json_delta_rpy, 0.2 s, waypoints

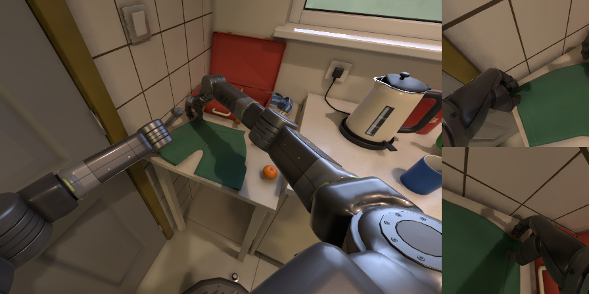R 718 -289 871, 0 0 -100, 95 30 0, 40, tips 15 20 124, 24 74 125, 6 74 126, -10 40 66, -21 39 60. L 608 -88 885, 22 -23 -95, -88 -46 -9, 1, tips 16 -41 122, 23 -58 125, 5 -57 124, -10 -43 56, -22 -42 51. Base. Head -30 44. Camera 88 -44 1377, 59 -36 -72, -50 -86 2

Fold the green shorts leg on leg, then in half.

{"right": {"position": {"x": 0.4, "y": -1.8, "z": -6.7}, "thumb": {"thumb_x": 0.2, "thumb_y": 0.0, "thumb_z": 0.0}, "index": {"index_x": 0.0, "index_y": 0.1, "index_z": 0.0}, "middle": {"middle_x": 0.0, "middle_y": 0.1, "middle_z": 0.0}, "ring": {"ring_x": 0.0, "ring_y": 0.0, "ring_z": -0.4}, "little": {"little_x": -0.2, "little_y": 0.0, "little_z": -0.1}}, "left": {"position": {"x": 0.0, "y": 0.3, "z": -0.3}, "rotation": {"roll": 0.3, "pitch": 0.4, "yaw": 0.0}, "grip": 0.00, "thumb": {"thumb_x": 0.2, "thumb_y": -8.0, "thumb_z": -3.0}, "index": {"index_x": -0.2, "index_y": 4.4, "index_z": -1.7}, "middle": {"middle_x": -0.1, "middle_y": 4.1, "middle_z": -1.8}, "ring": {"ring_x": -0.1, "ring_y": -0.2, "ring_z": -0.2}, "little": {"little_x": 1.0, "little_y": 0.0, "little_z": 0.5}}, "base": {"forward": 0.3, "left": 0.3, "turn_left": 0.0}, "head": {"pan": 0.5, "tilt": -0.3}}
